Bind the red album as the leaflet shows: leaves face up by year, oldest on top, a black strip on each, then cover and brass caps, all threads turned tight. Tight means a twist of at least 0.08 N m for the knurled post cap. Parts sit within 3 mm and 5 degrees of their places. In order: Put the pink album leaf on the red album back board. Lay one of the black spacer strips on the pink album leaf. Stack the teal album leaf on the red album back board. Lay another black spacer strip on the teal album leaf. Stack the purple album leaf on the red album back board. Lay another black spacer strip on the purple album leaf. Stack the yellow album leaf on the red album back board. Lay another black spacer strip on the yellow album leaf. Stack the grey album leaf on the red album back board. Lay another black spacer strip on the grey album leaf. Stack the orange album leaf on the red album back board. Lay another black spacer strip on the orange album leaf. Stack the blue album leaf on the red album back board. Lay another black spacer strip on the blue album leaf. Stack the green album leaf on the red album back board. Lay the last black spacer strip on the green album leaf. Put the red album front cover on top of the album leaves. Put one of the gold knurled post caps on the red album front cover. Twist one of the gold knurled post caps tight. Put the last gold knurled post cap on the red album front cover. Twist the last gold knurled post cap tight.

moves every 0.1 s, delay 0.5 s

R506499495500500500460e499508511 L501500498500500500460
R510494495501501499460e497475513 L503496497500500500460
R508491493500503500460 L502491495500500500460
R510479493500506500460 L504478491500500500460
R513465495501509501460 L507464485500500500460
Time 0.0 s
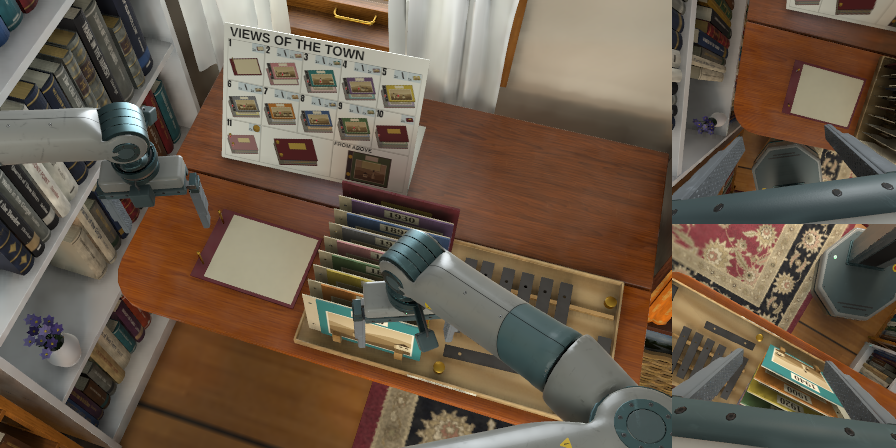C560 R510774356501600500400501495128e565689288 L408771410500600500600500504128e337675375

R517452495501514501460 L510451480500500500465
R520442494501517500500 L512442476e496469490
R522435494500519500500 L513437474
R523431495500520500500 L512434474
R526434495499520500500 L512434473
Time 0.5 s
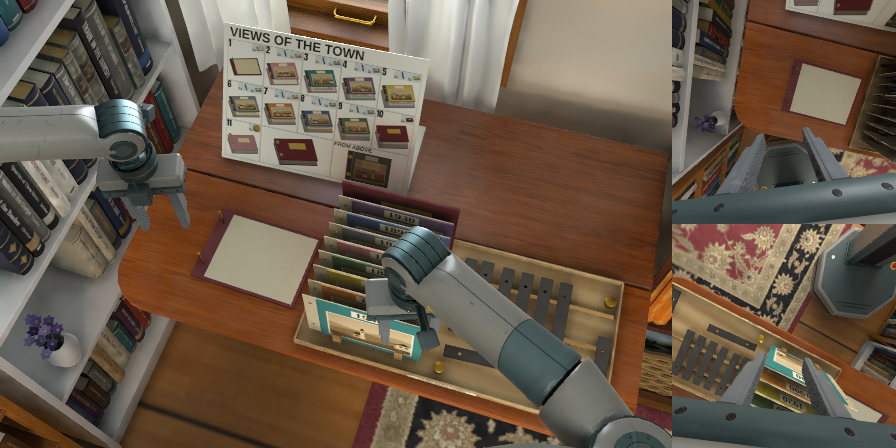C560 R511771356500600500400500500048e565703285 L408767408500600500600500504048e336673375

R530441495499520499500 L512436473e499469486
R529456495499517499500 L512448474
R525473496500513500500 L511465477
R520487496500509500500e502470500 L509480481
R518494495499506499500e503472497 L508488484
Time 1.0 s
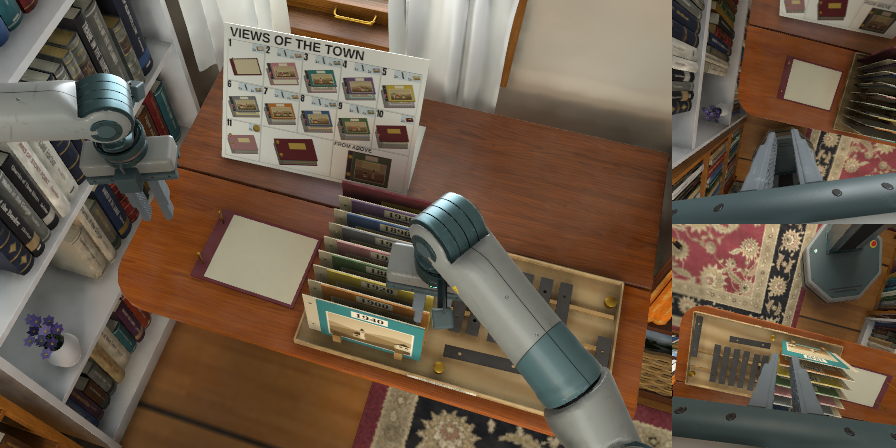C560 R519746354499600501403498525018e565711283 L413741399500600500600500504024e336657370

R517496493498505498500e503471498 L507490485
R516496494499504499500e502474500 L508490484
R516496494499504499500e502475500 L511491478
R518498494499504499500e501476499 L518493463e498501501
R517500494499513499500e501478500 L524496449e508492495
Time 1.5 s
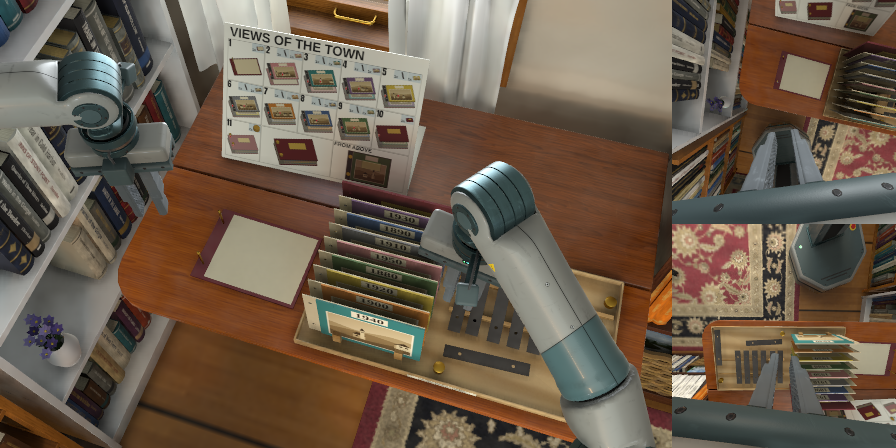C560 R528731354498600502411497545018e565708284 L416724389500600500600500504024e338645364

R513501496500532499500e501481503 L526499443e512490493
R507500498500551500500 L524499447
R503500500501563500500 L519500459
R501500500500568500500 L512501474
R501501500500569500500 L507501487
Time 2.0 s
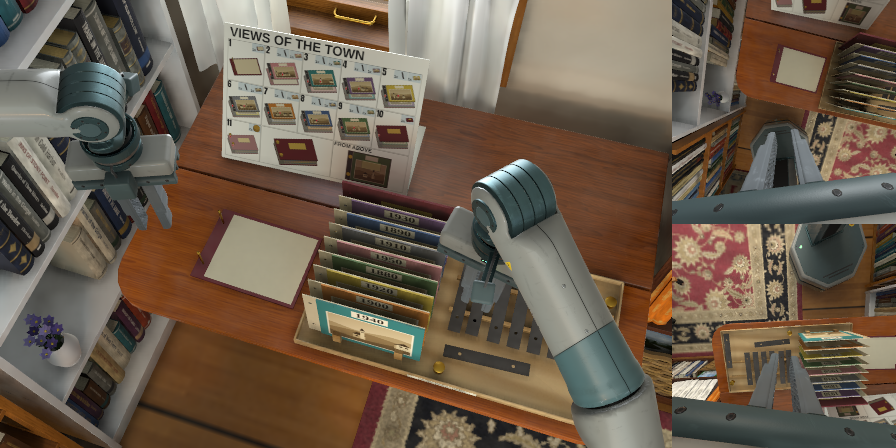C560 R535730352499600500415499553018e566704279 L421720377500600500600500504024e341640361

R501501500500569500500
R502501499500569500500
R502501498500561500500
R502501498500540500500
hold
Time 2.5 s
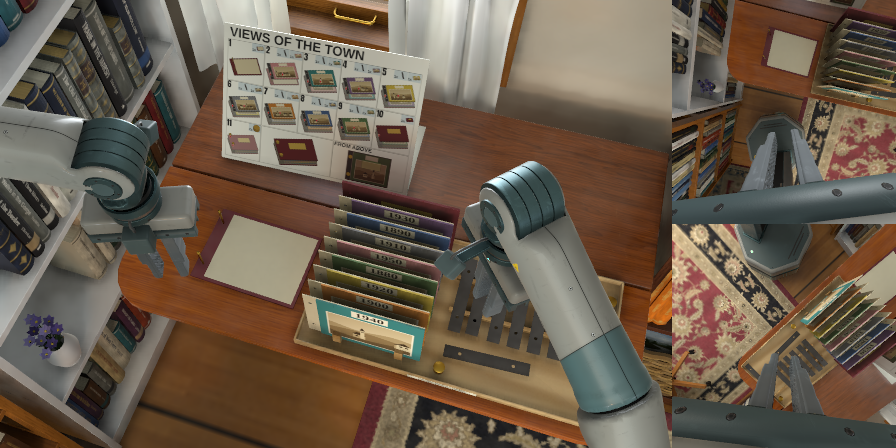C560 R536729351500600500475500597018e566703278 L428720362500600500600500504024e347635357

hold
hold
hold
R502501498500500500500
hold
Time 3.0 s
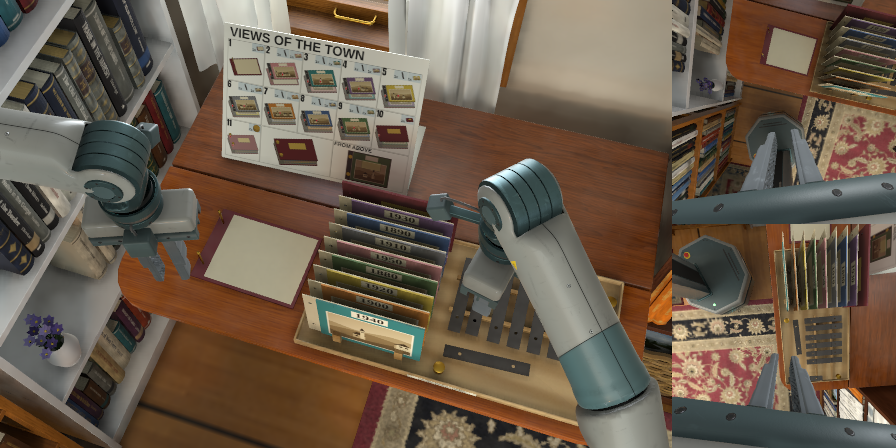C560 R536730352501600500555500584018e566703279 L428720361500600500600500504024e348635357

L502500498
L503501497
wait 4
B499498502
B496491509
B490479521
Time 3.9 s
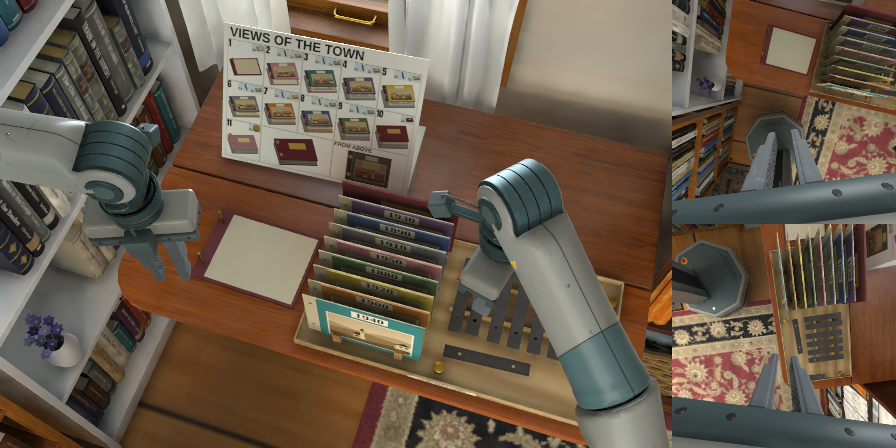C560 R536730352501600500557500582018e566703279 L428720361500600499600500504024e348635357

B485466534
B481455543
B478449548
B477447551
B478449548
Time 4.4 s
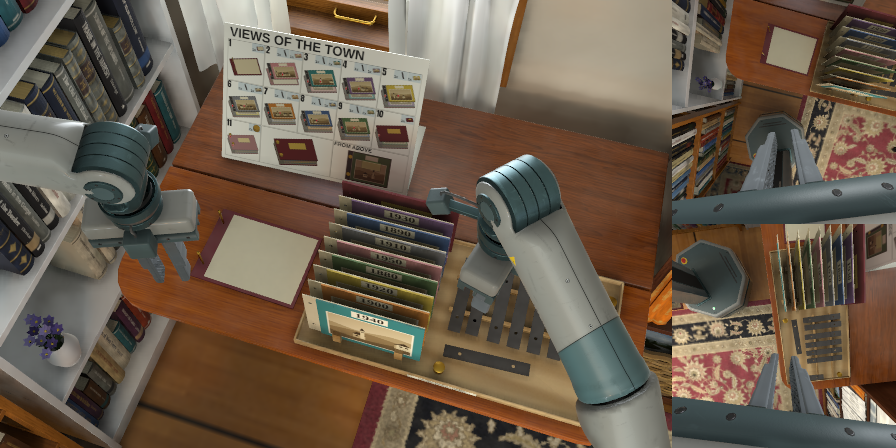C560 R536729354501600500555500583018e567703280 L428720360500600499600500506024e349635356

B479454541
B484465534
B491477523
B497490510
hold
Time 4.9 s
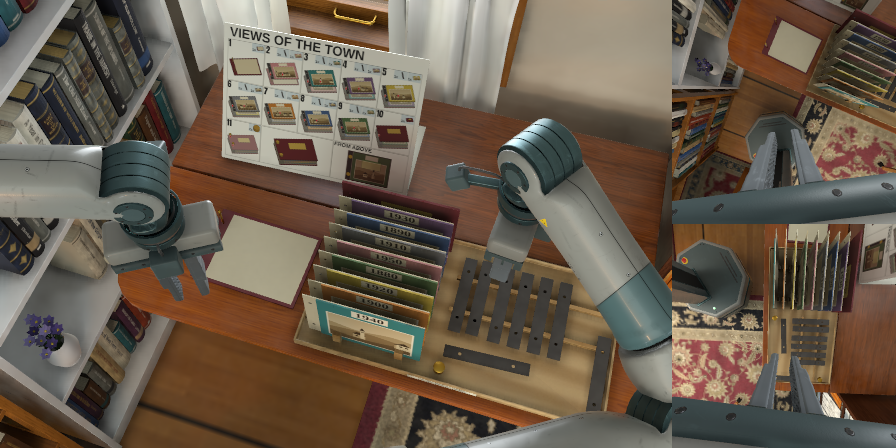C560 R543728365502600500538499592018e589703304 L436718352501600500597499525024e361636335

hold
hold
hold
hold
hold
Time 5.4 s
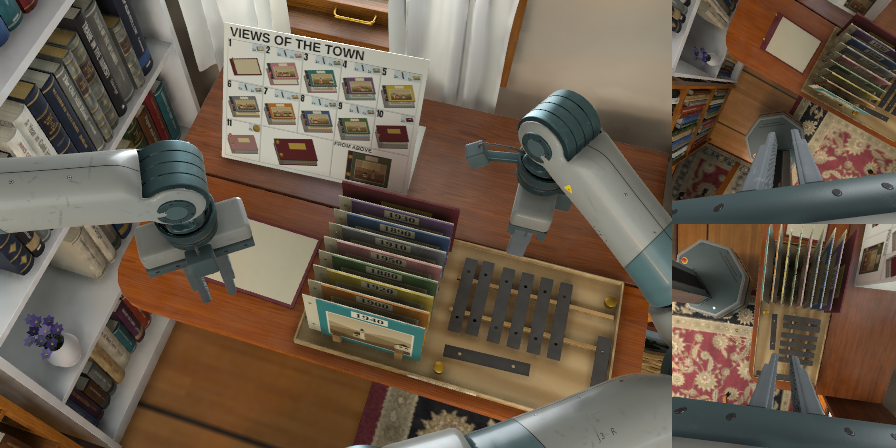C560 R548730375501600499532501595018e596702313 L442720354500600499595501532024e367637329

hold
hold
hold
hold
hold
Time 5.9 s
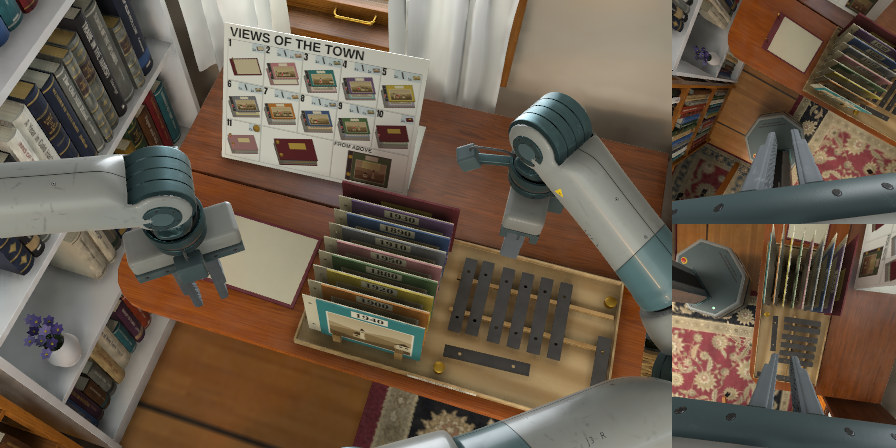C560 R548730374500600500532500595018e596703312 L442720353500600499595500532024e368637329

R503502499
L501501500
L500502503501502500500
L501505508503504500500
L501507513505506500500
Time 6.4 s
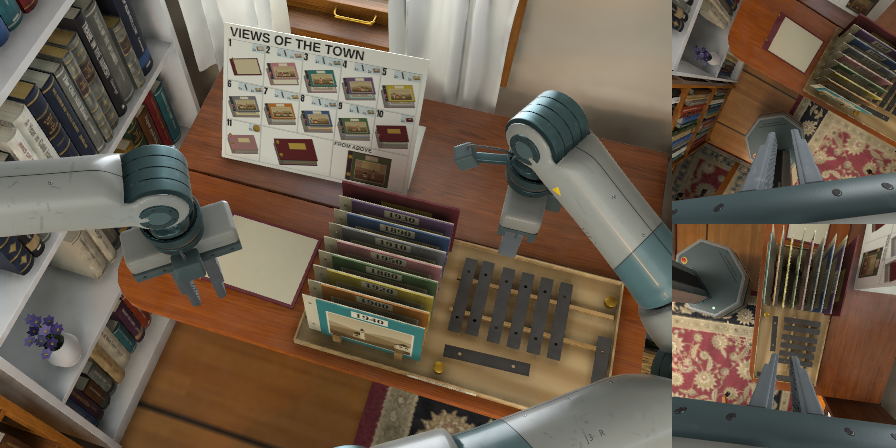C560 R547730374501600500532500595018e596703313 L441720353500600499595500532024e367637328

L502509518507509501500
L502510523509511501500e480511503
L503511528511514501500e479515505
L503512533512516501500e478517506
L504513537514518502500e479518507
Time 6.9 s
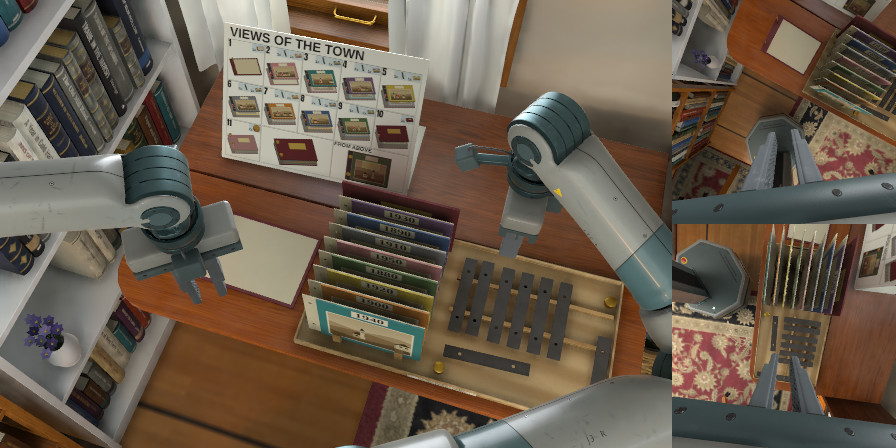C560 R547730374501600500532500595018e596703312 L441721355500600502596499528024e367638329

L505513540516520503500e480519507
L507512542518522504500e480520507
L510511544519524504500e479522508
L512509546520525505500e479524508
L514507547522527506500e479525508
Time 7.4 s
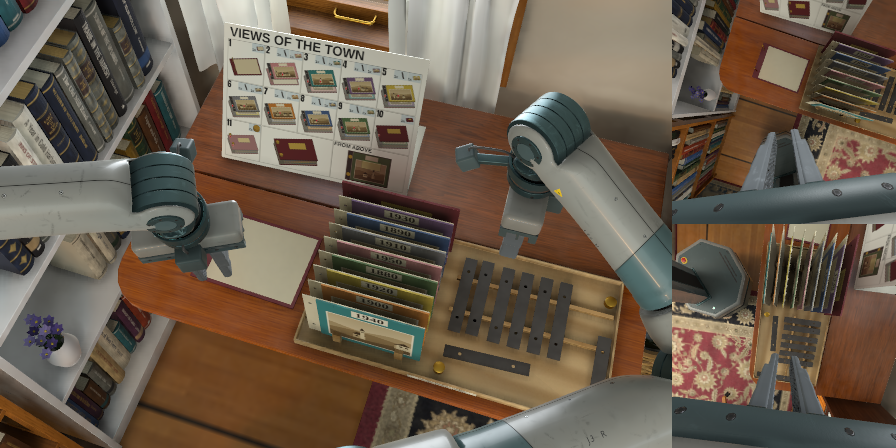C560 R547730374501600500532500595018e596704312 L442725365501599515599497510024e367642332

L516505547523528508500e480527508
L519503545525528509500e480528508
L522500543526528510500e481530508
L524497540527528511500e481531508
L526494537527528512500e481532507
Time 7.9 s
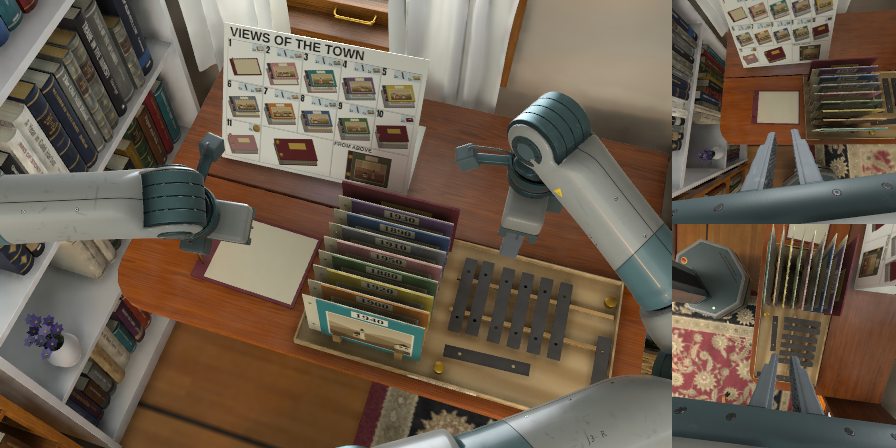C560 R547730374501600500532500595018e596703312 L445730383505592539597504477024e366651336

L528491533528528513500e481531506
L529489528528527513500e482534506
L531487523529525514500e482533505
L531486518529523514500e482533504
L531485514529522514500e482532503
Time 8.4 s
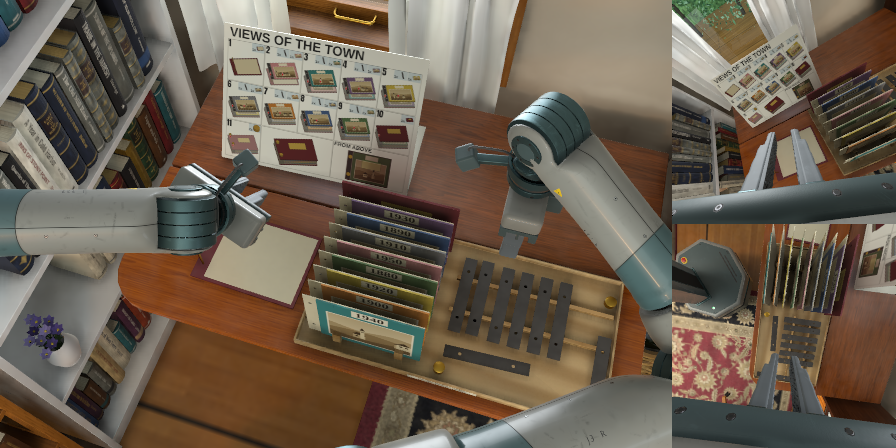C560 R547730374501600500532500595018e596703312 L454730403518572567575534444024e366665342

L529484509529520514500e481531502
L528483505528518514500e481530501
L527484501527516513500e484531501
L526484498526515512500e483529500
L524485496524513511500e483525499
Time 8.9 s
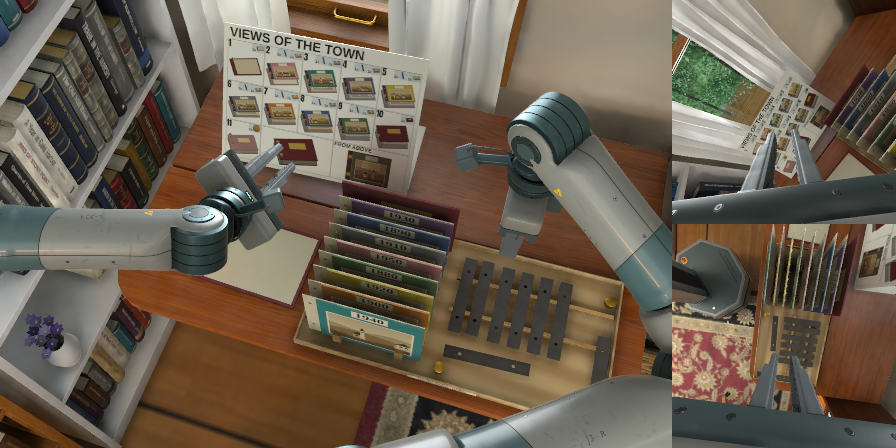C560 R547730374501600500532500595018e596704312 L465725412532549581546566441024e366676345

L522486494523511510500e485525499
L520488492521509509500e483522498
L517488492519507508500e483518498
L515491492516506507500e484517498
L513492493514505506500e484514498
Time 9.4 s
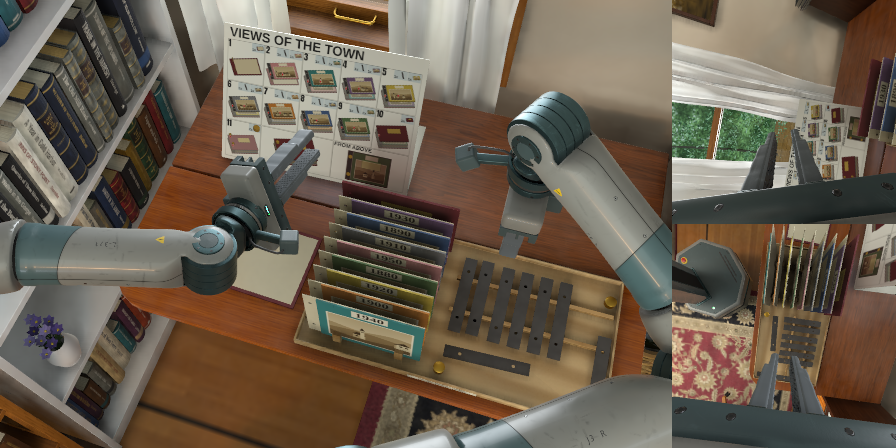C560 R547730374501600500532500595018e596703312 L476718414547523585519592465024e367688347

L510495493511504505500e484513497
L508496495508503504500e483509497
L505497497505502502500
hold
L502501499
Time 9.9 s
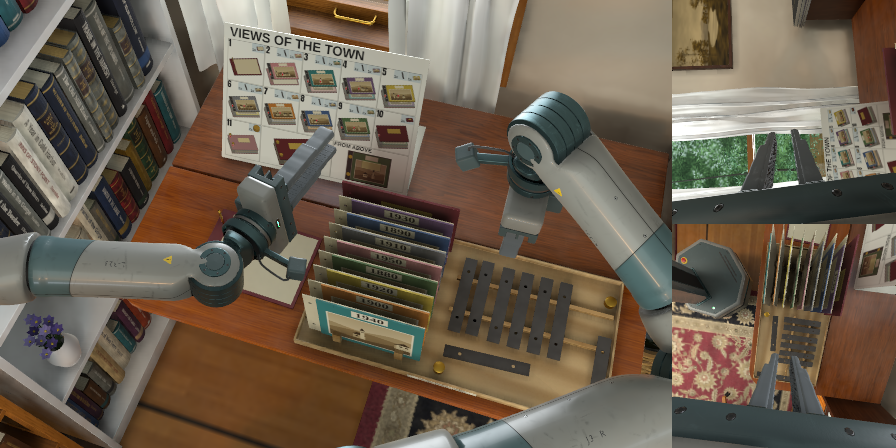C560 R547730374501600500532500595018e596704313 L483712411555506583504599490024e367696347

hold
hold
hold
hold
Le481519496
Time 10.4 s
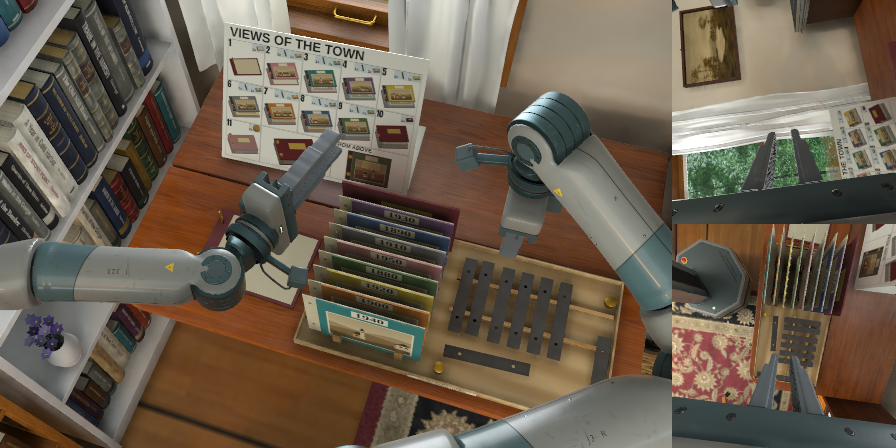C560 R547730374501600500532500595018e596703312 L485711409558500581500600500024e367699347

Le482535495
Le481551492
Le484555490
Le487556488
Le491557486
L501501500e494555485
L501502500e498554483
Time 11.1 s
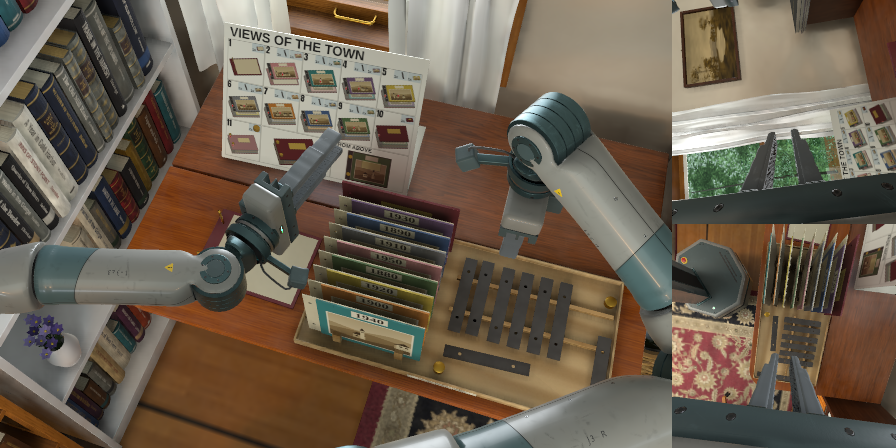C560 R547730374501600500532500595018e596703312 L486711409558500581500600500024e367704347

Le501552482
L501501500501499500500e505551480
Le508549479
Le511548477
L501502500e514546476
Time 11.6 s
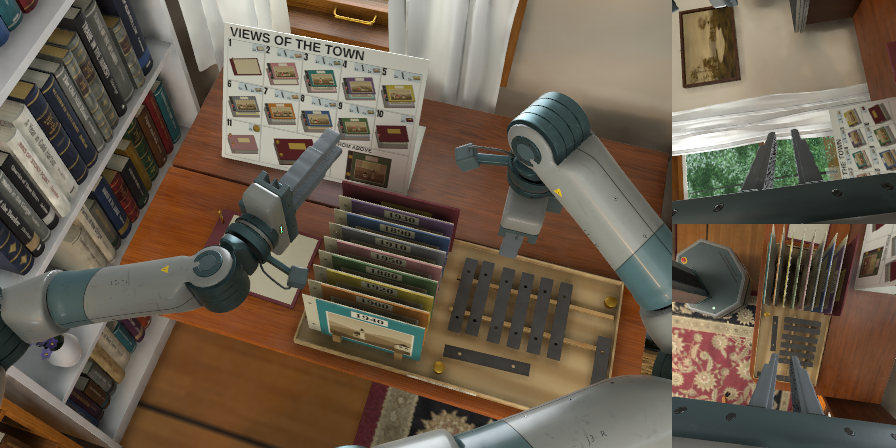C560 R547730374501600500532500595018e596703312 L486711409559500581500600500024e368726344

Le517543475
L501502500e519540475
Le522537474
L501502500500500500500e518530478
hold
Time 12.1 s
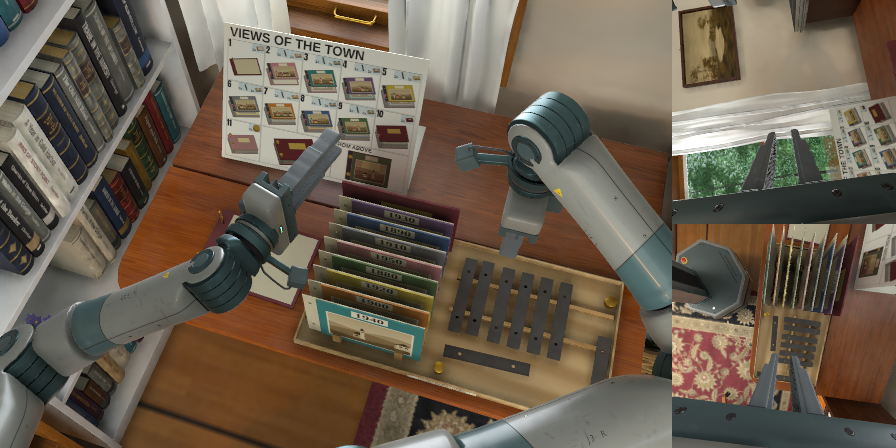C560 R547730374501600500532500595018e596703312 L486711409558500581500600500024e376747336

hold
hold
hold
hold
hold
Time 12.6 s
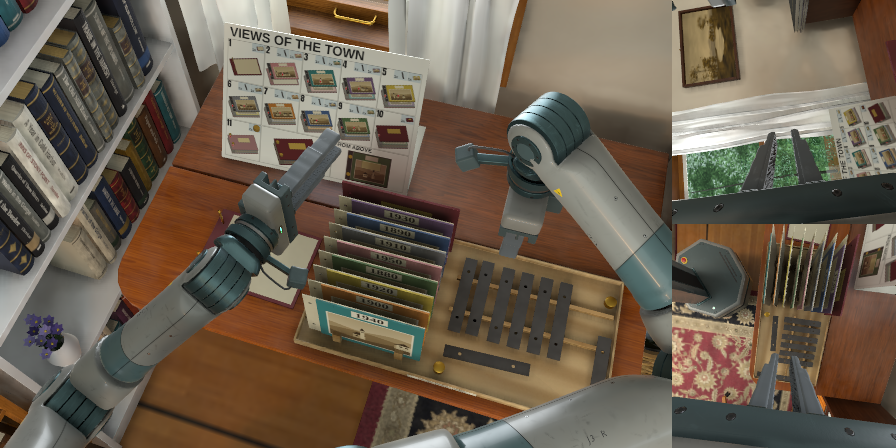C560 R547730374501600500532500595018e596703312 L486711409558500581500600500024e390764325

R502503500 L503503500
R502507500e497493510 L502507500e488508499
R502513500e497500510 L502514500e488514500
R502521500e497507510 L502521500e488522500
R502527500e497512510 L502527500e487527499
R502533500e497516508 L502533500e487531497
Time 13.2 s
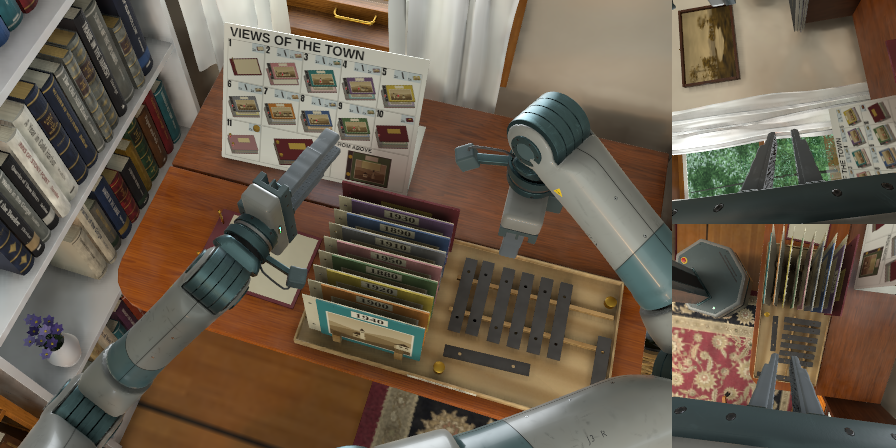C560 R547730374501600500532500595018e596703312 L485711409558500581500600500024e391764325

R502532500e497516509 L501532499e487530498
R502530500e497515509 L501530499e487529499
R502527500e497513510 L501528499e488528500
R502527500e497513510 L502528500e488528500
R502528500e497514509 L502528500e488528500
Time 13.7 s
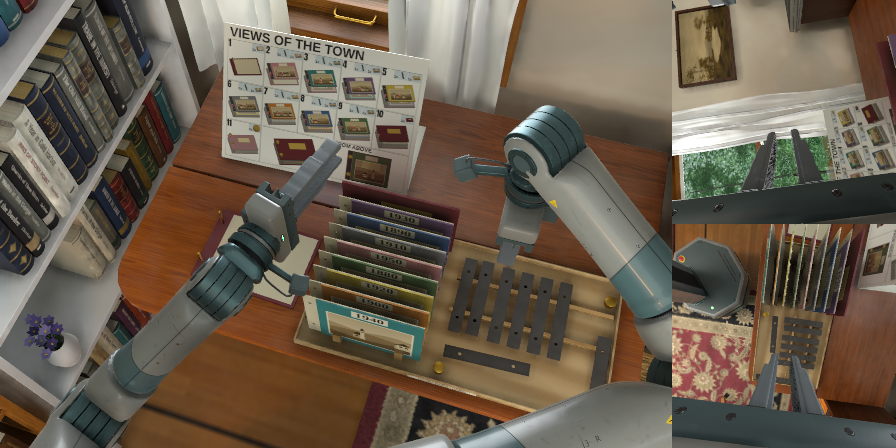C560 R547737374501600500532500595018e596709312 L486718409558500581500600500024e391770324

R501529500e497514509 L502528500e488528500
R501529500e497515509 L501528500e488528500
R502528500e497515510 L501528500e488528500
R502527500e497515510 L501528500e488528500
R502528500e497514509 L502528500e489528500
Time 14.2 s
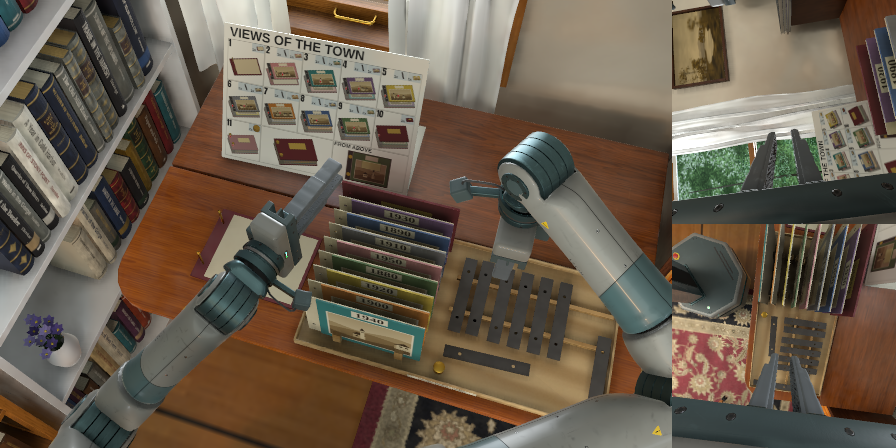C560 R547749374501600500532500595018e596721312 L485731409558500581500600500024e390782324

R502528500e497514509 L502528500e489528500
R502527500e497514509 L502527500e489527500
R502526500e497513510 L501526499e489526500
R501525500e497512510 L501525499e489526500
R501522500e497511510 L501523499e490524502
